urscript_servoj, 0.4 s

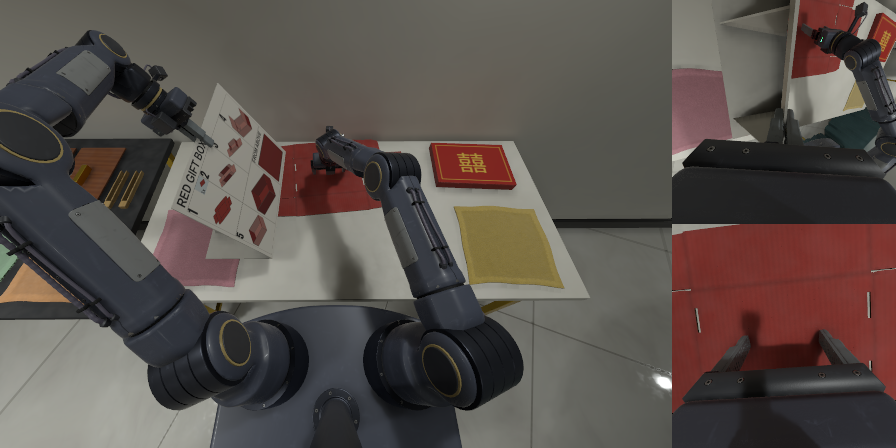R joints -17 89 0 36 -33 42 29, 716 28 18, 38 4 -93, 11 -99 0, 100. L joints 20 33 4 62 7 87 -16, 536 320 319, 0 -49 -87, 1 -87 49, 3. Torso joints 558. Base. Head 0 60. Camera 41 2 775, 50 0 -87, 0 -100 0
servoj([-0.2923, 1.5526, -0.0065, 0.6256, -0.5774, 0.7415, 0.5036]) # right
rq_move(23) # right
servoj([0.3476, 0.5829, 0.0757, 1.0830, 0.1146, 1.5238, -0.2862]) # left
rq_move(248) # left
set_torso([0.558])
set_base([0.000, 0.000, 0.0000])
set_head([0.0003, 1.0448])

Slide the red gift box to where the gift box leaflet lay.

servoj([-0.2860, 1.4468, -0.0666, 0.8554, -0.5943, 0.6257, 0.6082]) # right
servoj([0.3490, 0.5826, 0.0770, 1.0806, 0.1182, 1.5277, -0.2864]) # left
rq_move(247) # left
set_head([0.0003, 1.0437])
